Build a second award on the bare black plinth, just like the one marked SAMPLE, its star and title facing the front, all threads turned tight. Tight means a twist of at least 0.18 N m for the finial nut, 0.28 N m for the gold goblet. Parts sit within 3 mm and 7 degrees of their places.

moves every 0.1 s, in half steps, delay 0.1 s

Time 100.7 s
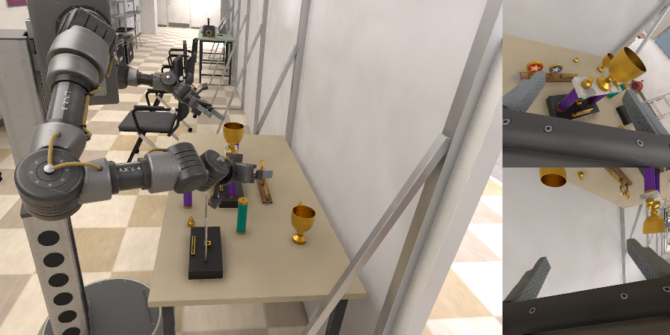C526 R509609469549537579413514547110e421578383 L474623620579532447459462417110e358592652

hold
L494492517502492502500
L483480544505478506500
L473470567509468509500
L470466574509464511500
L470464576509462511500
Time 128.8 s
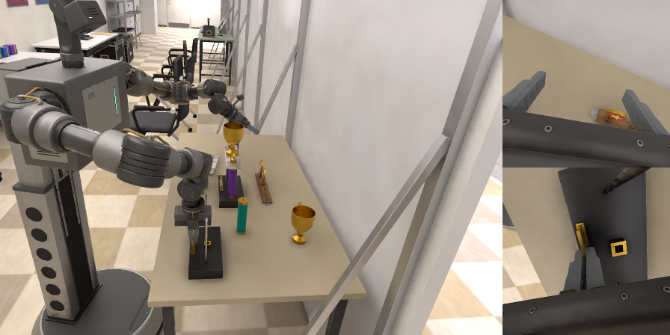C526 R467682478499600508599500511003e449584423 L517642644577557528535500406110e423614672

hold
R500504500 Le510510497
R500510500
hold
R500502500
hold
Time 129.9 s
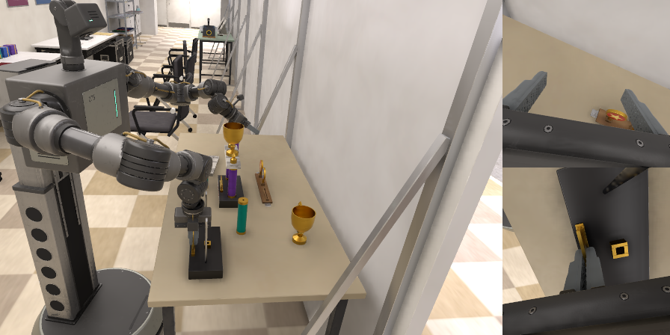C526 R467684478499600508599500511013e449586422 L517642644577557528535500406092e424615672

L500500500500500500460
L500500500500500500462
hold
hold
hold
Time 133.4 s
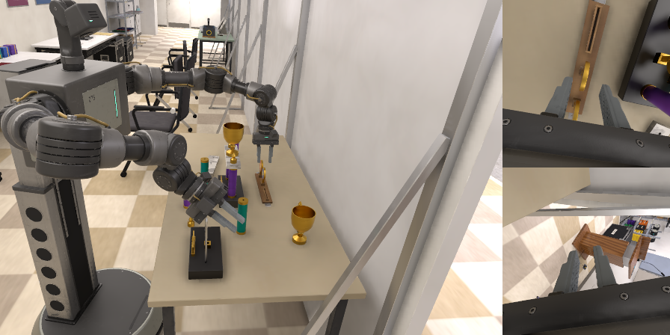C526 R503633436580557484560421516021e425565394 L529668599502598479401500489039e470584628

hold
hold
hold
hold
hold
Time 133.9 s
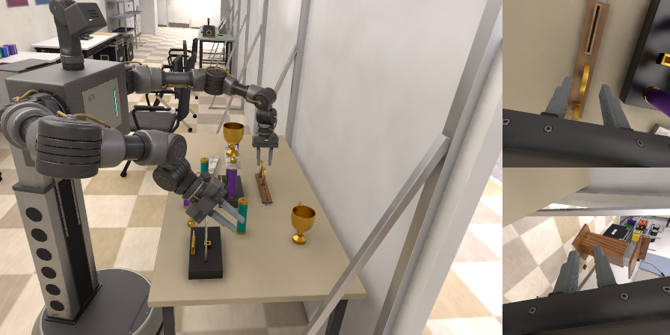C526 R503633436580557484559421516021e425565394 L529668599503598479401500489039e470585628

L502522496
L503546492
L503560488
L505552489
L503534494
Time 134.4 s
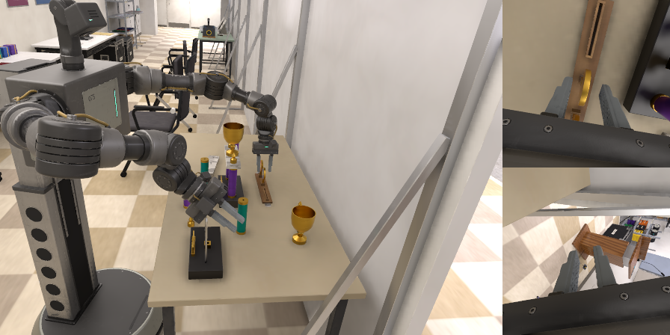C526 R503633436580557484559421516021e425565394 L530678597502598479401500489039e471591624

L500512498500500500500
hold
hold
hold
L502500500500500500496
hold
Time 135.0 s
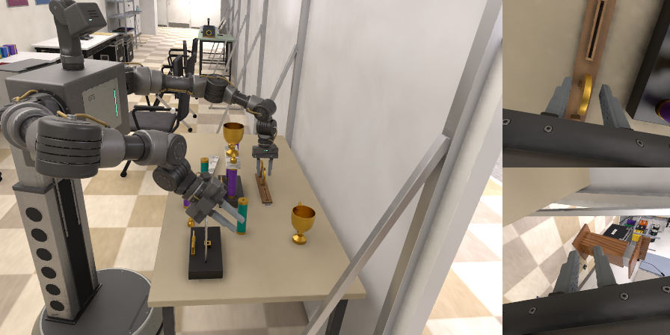C526 R503633436580557484559421516021e425565394 L530680597502598479401500489039e471592623

hold
L498498500500500500496
hold
L500500500500500500496
L500500500
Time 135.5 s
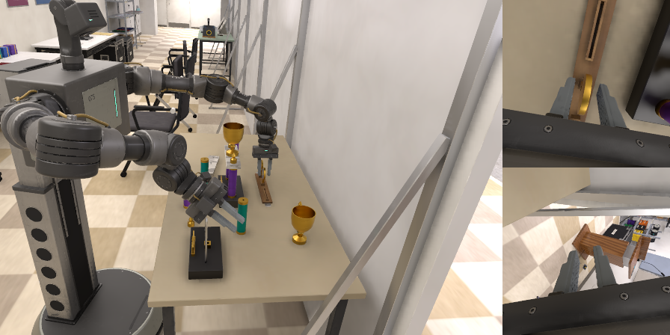C526 R503633436580557484559421516021e425565394 L530680597502598479401500489028e471592623

L500500500500500500496
hold
L500500500500500500496
hold
L500500500500500500496
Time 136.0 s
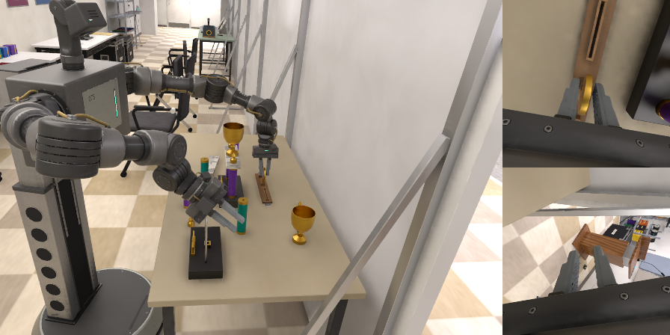C526 R503633436580557484559421516021e425565394 L530680596502598479401500489020e471592623

hold
L500500500500500500496
hold
L498500500500500500497
hold
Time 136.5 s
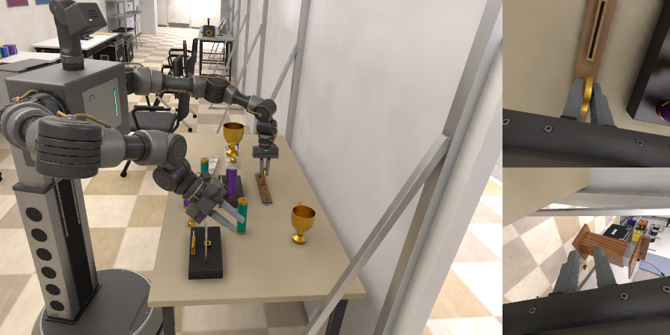C526 R503633436580557484559421516021e425565394 L530680596502598479401500489009e471592623

L500498500500500500497
hold
hold
L500488500
L500468500
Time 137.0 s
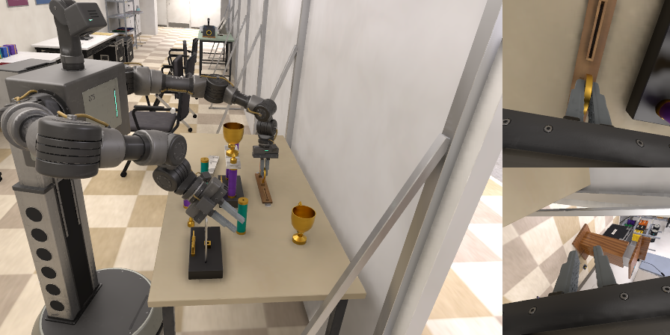C526 R503633436580557484559421516021e425565394 L530680596502598479401500489007e471591623

L499446494
L498434482
L498426460
L499424436e510446481
L499422416e510440461
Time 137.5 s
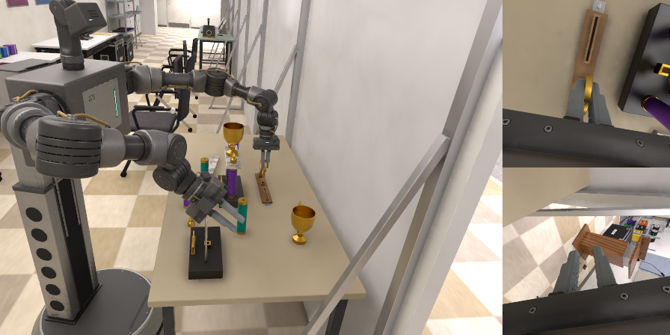C526 R503633436580557483559421516021e425565394 L530665591502598479401500489007e472581623

L498422408e511438453
L496422408e509438449
L494424408e506442445
L492430406e504448441
L487438403e501450437
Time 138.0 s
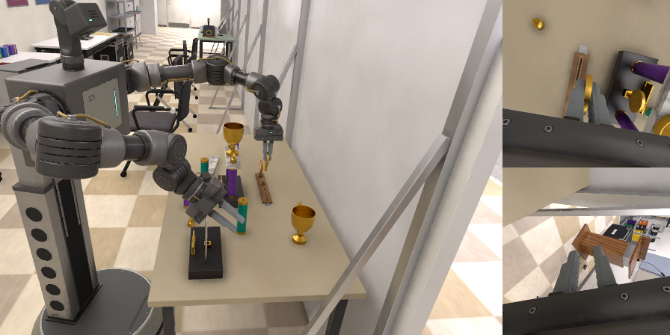C526 R503633436580557483559421516021e425565394 L529646568502598479401500489007e474566610

L483446399e499456436
L477452396
L470462393
L466472391
L460484392e495480434
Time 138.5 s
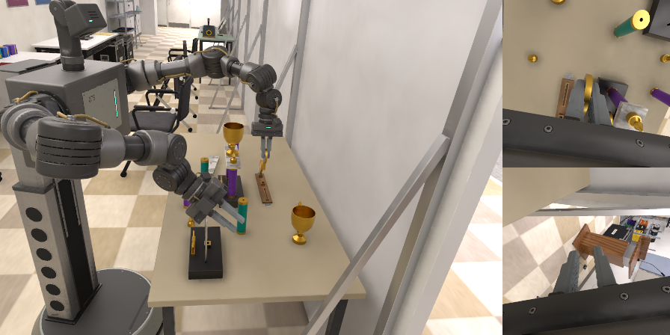C526 R503633436580557484559421516021e425565394 L524634542502598479401500489007e473558593

L456496390
L450504393
L447512397
L443520402
L439530404
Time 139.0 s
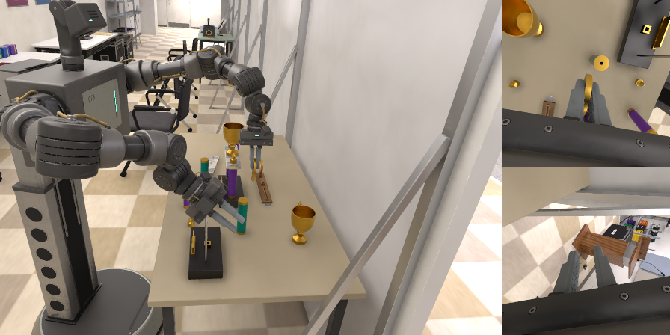C526 R503633436580557483559421516021e425565394 L511634515502598479401500489007e472558577

L438538408
L436544412
L435550419
L431554423
L430560427
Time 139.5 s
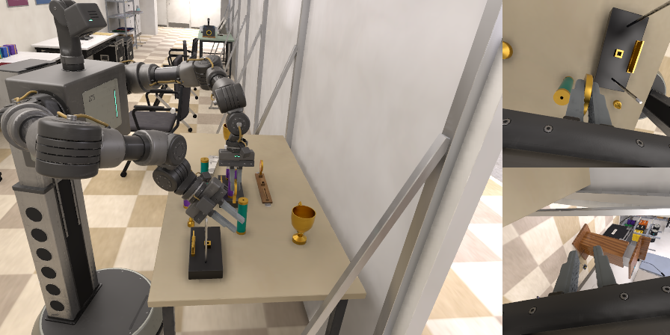C526 R503633436580557483559421516021e425565394 L495645493502598479401500489007e469566561

L430562429
L437564436
L450562449
L468558469
L484550486
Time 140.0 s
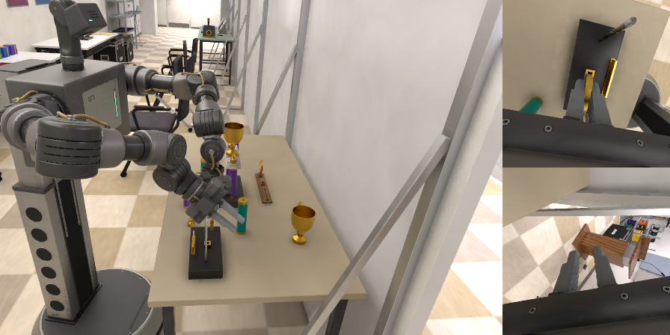C526 R503633436580557484559421516021e425565394 L480661477502598479401500489007e465578549

L496534496
L500518500
L500504500
hold
hold
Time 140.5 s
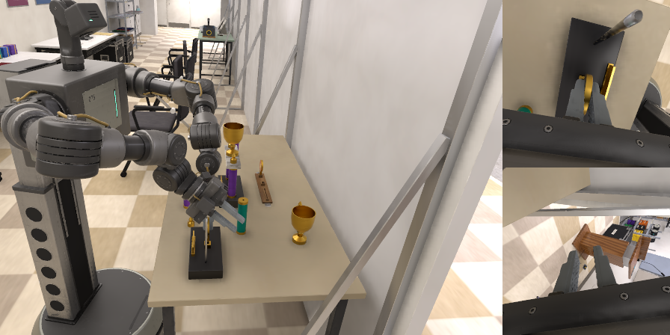C526 R503633436580557484559421516021e425565394 L479667476502598479401500489007e465581548

hold
L500504502
L500508502
L500508502
L500506500502500498500
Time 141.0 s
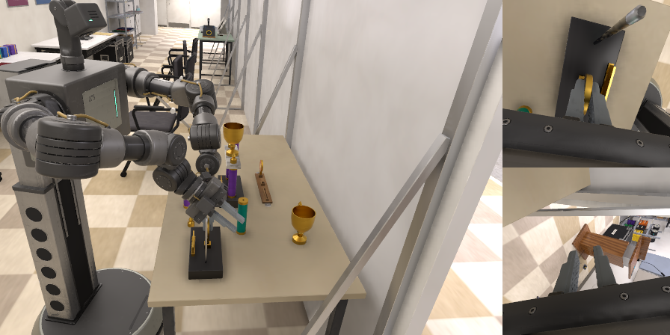C526 R503633436580557484559421516021e425565394 L479668476502598479401500489007e465582548

L500506500
L498506500
L500504502
L500504502
hold
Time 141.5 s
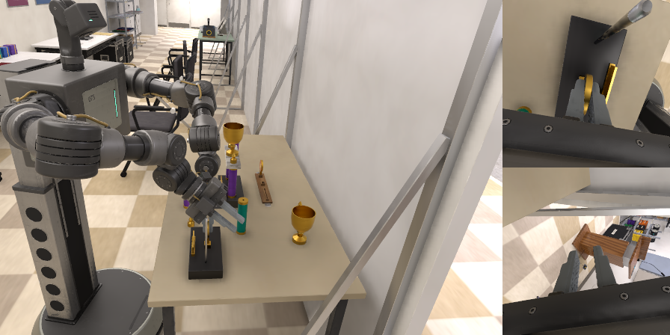C526 R503633436580557484559421516021e425565394 L479670476503598480401501489007e465582547

L500502500
hold
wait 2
L500506502
L500512500
L500516500
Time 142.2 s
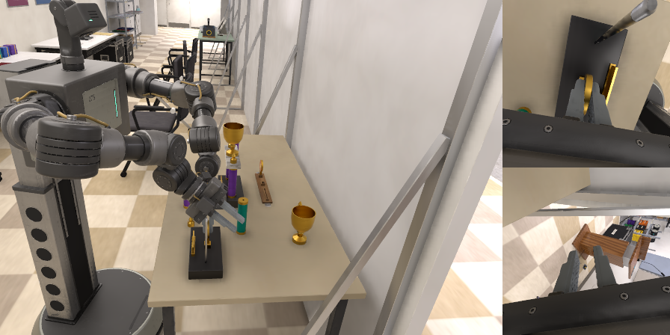C526 R503633436580557484559421516021e425565394 L479671476503598480401501489007e464583547

L500516500
hold
hold
hold
R500500500500500500540 L500502500500500500518
R500500500500500500540
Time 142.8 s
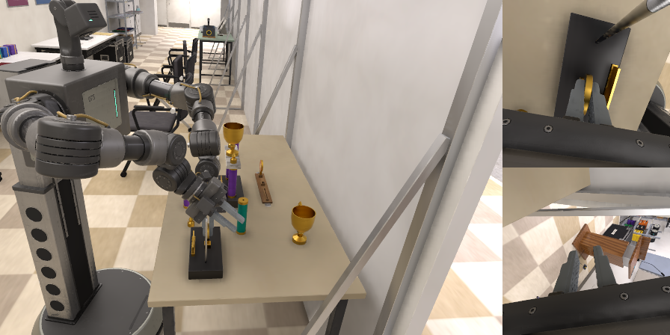C526 R503633436580557484559421516021e425565394 L479673476503598480401501489007e464585547

R500498500500500500540
R500498500500500500540
R500498502500500500537
hold
hold
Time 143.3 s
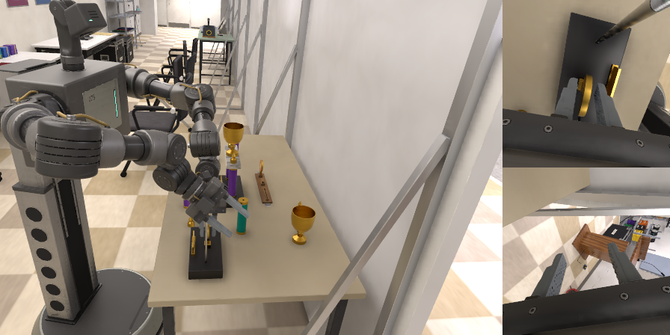C526 R503633436580557484559421516074e425565394 L479673476503598480401501489026e464585547

R500500500
L498486504
L497464508
L502444516498498500500
L509436523498494498500
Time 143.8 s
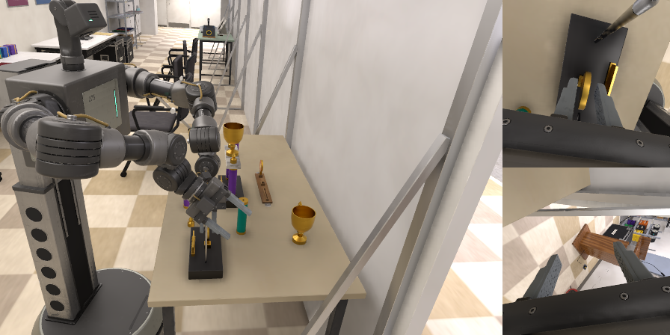C526 R503633436580557484559421516075e425565394 L479666478503598479401501488026e466581549

L526442535493488495500
L548456549489478491500
R497496512498496498500 L563466562485472488500e534494593
R492492537491486495500 L569470563482468486500e531502597
R487488562485476494500 L569472565482468486500
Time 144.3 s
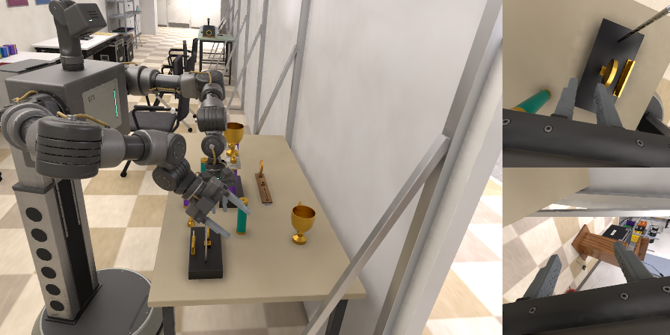C526 R502632439582556485558421520075e426565395 L491656490516594471405507470026e473576568

R482490576481470492500 L569470565482468486500
R483494584479466492500 L569470563482468486500
R484498590477466492500e530502533 L569470563482468486500
R484498590479466490500e532504533 L567472565482468486500
R484500590479466490500 L570470567482468486500
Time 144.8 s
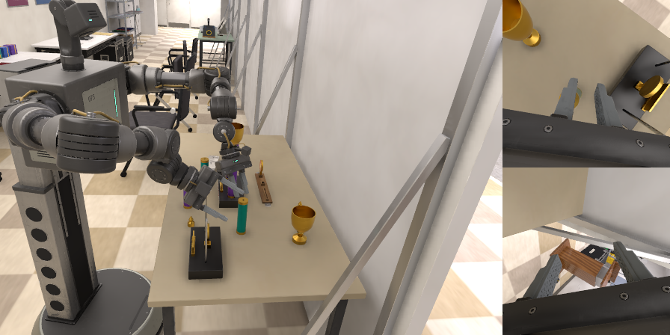C526 R499631460587548500542423548075e433565402 L508649506536586465418511443026e476576590

R484500590479466490500 L570470567482468486500
R483500588479466492500 L567468563484470486500
R483502588479464492500 L567470565484470484500
R483502588479464490500e515538510 L570470567482468484500
R481504589479466490500e516544516 L570470569482468486500
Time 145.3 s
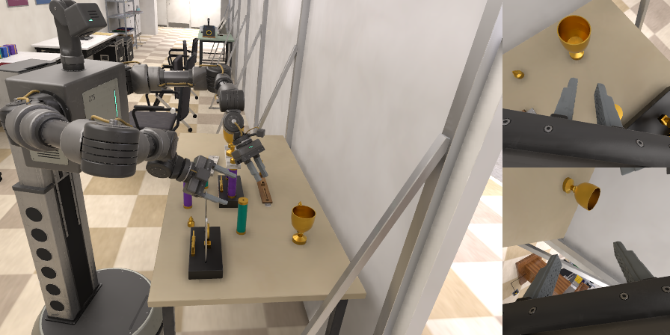C526 R495631482588544518519433572075e439572407 L526641522557575465439510422026e475577606

R479502589479466490500e514544519 L568470567482468486500
R477504587479464492500e513552511 L568468569484468486500
R473508583479464492500e513554513 L566472569484468486500
R468510578479464490500e507556513 L565468565484470486500
R462514575479464490500e507556513 L559472560484472486500
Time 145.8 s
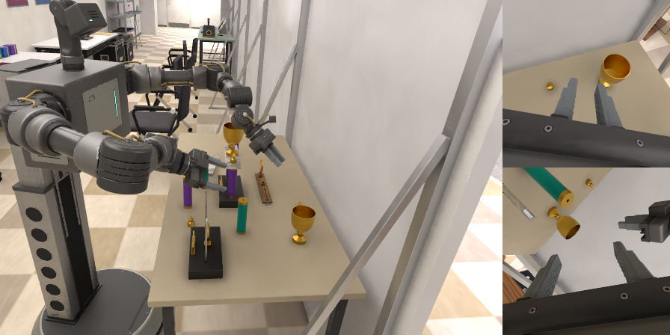C526 R488634505583542537487450585075e443584412 L545633541575561474466503406026e473579618

R457518571479466490500 L545478547489478489500
R453522567479466492500 L523488524
R450524562479466492500 L505496506498498496500
R446528554479464490500 L498498498500500498500
R439534551479464490500 L498502500
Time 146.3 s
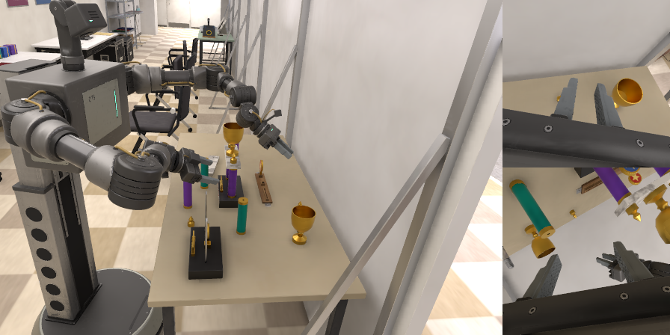C526 R477639520573545551461466586075e445597417 L549631546579557477473500404026e472580621

R435538545481466492500
R428540542479466492500e494558515
R423544536479464490500e487558511
R423546533479464490500e485560510
R421550529479466492500e483564512
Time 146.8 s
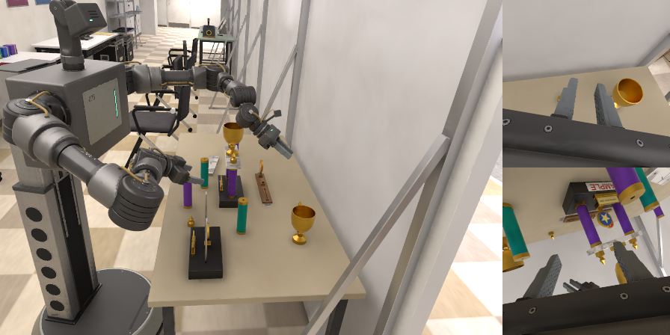C526 R459650530560550562435485574075e442612420 L549631546579557478473500404026e472580620

R423550529479466492500e486558520
R427552532479468492500e489554525
R448552536483474494500e491548531
R482546540491484495500e494540533
R505534532496494498500e497530525
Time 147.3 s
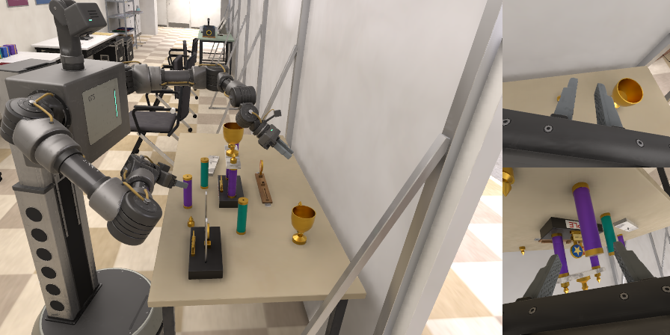C526 R445663539548557567418500558075e440626427 L549631546579557478473500404026e472579620

R508516517e498516514
R502502504e498504504
hold
hold
R512512515
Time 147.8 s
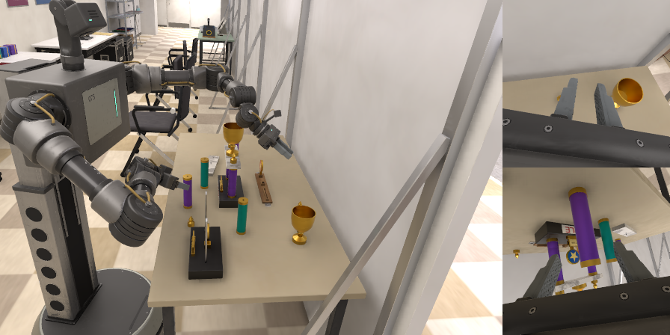C526 R446665541547557567418500557075e439628429 L549631546579557478473500404026e472579620

R521526530
R527534541
R527532541
R526532539
R524528534
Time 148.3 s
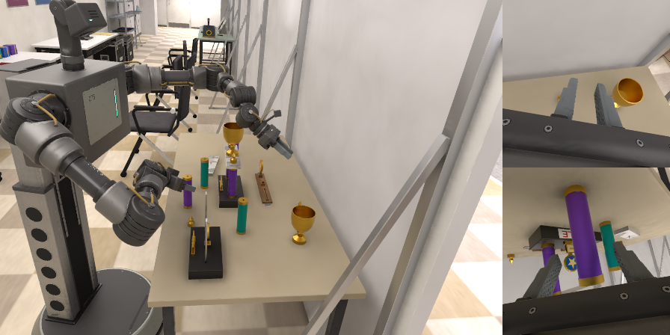C526 R452672550547558567418500557075e439633437 L549631546579557478473500404026e472579620

R514518521
hold
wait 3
R500500500500500500460
R500500500500500500460
R500500500500500500460
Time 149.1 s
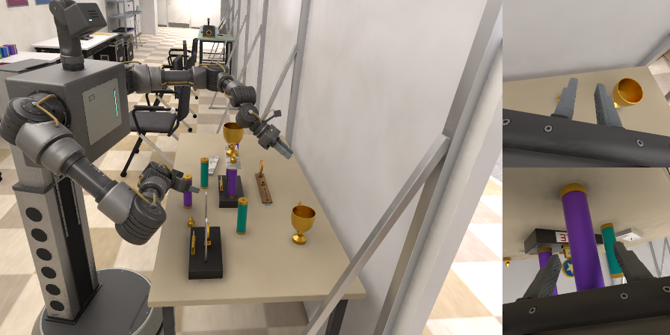C526 R454675552547557567418500557075e439634439 L549631546579557478473500404026e472579620

hold
R500500500500500500460
R500500500500500500460
R500498500500500500465
hold
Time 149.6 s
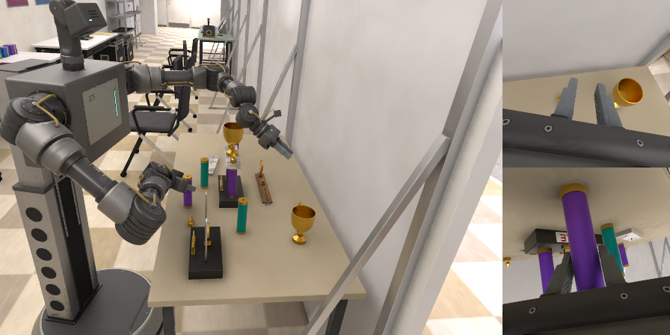C526 R454675553547557567418500557033e439634439 L549631546579557478473500404026e472579620

R500496500
R500478500
R502456498
R513430489500502500500e542432501
R526416479500504500500e554402498
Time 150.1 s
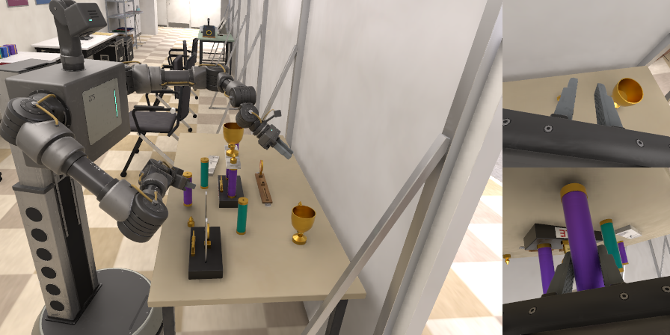C526 R454669552547557567418500557033e443628439 L549631546579557478473500404026e472579620

R537404468500506500500e556374498
R544400463500508500500e552358494
R548398459500510500500
R550398456498510500500
R549398454498510502500
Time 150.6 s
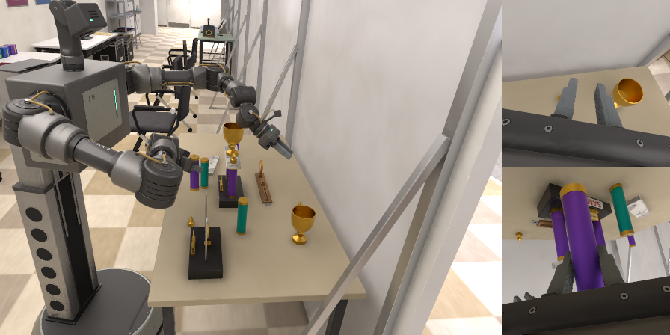C526 R464645543551557564422500562033e454595437 L549631546579557478473500404026e472579620

R551400448500510500500
R548406440500510500500
R547416429500510500500
R545428417500510500500
R544442405500510500500e450460411
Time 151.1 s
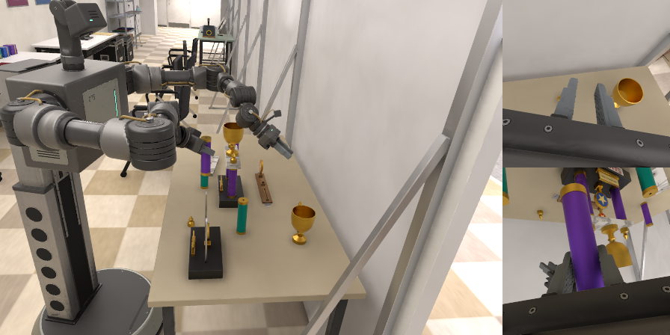C526 R476622529556557560427500569033e449572423 L549631546579557478473500404026e472579620

R539462393500510500500e441480404
R532478386500508500500e430502395
R525492383500508500500e424516398
R519496381500508500500
R511500380500508500500
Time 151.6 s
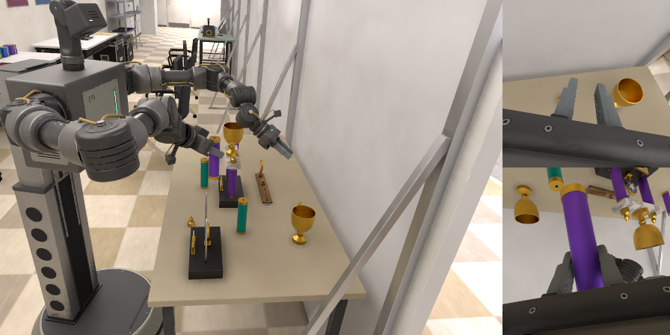C526 R484615501561557555433500574033e431572398 L549631546579557478473500404026e472580620

R503500381500508500500
R495502380500510500500
R489502384500510500500
R487512397500508500500e412514447
R487522417500506500500
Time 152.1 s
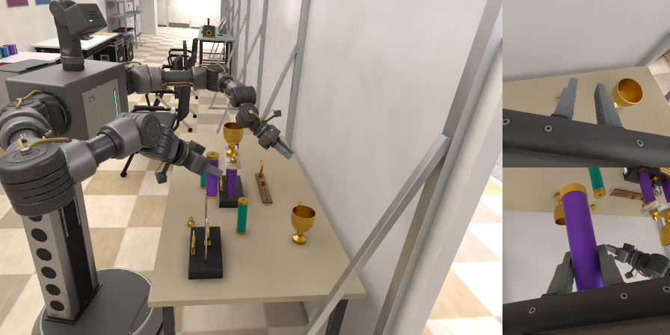C526 R484615471565557550439500579033e407577380 L549631546579557478473500404026e472579620

R493534452
R498538482
R500526498
R500512500
hold
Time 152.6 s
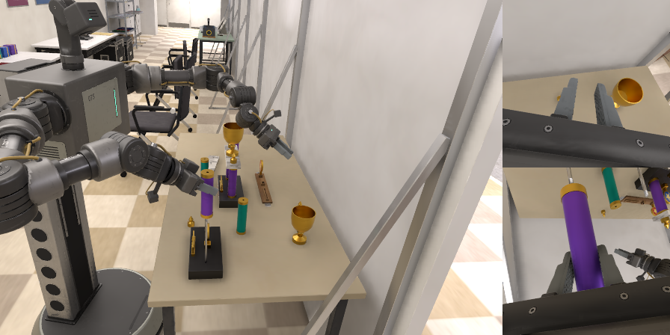C526 R483622462566557549440500580033e401581377 L549631546579557478473500404026e472579620

hold
hold
hold
R500502502
R500506502
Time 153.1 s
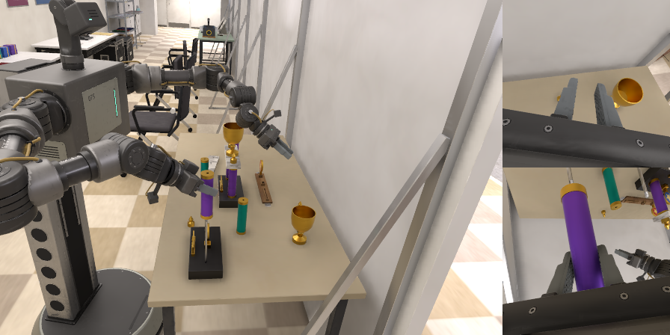C526 R483623462566557549440500580033e401581377 L549631546579557478473500404026e473579620

R498508500
R498506500
R500504500
R500504500
R500506500
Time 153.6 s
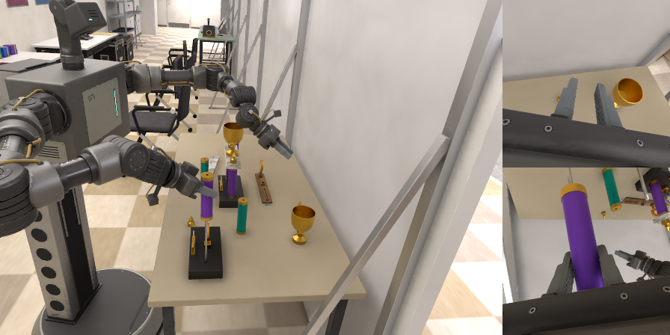C526 R483624462566557549440500580033e401582377 L549631546579557478473500404026e473579620

R500506500
R500504500
hold
hold
hold
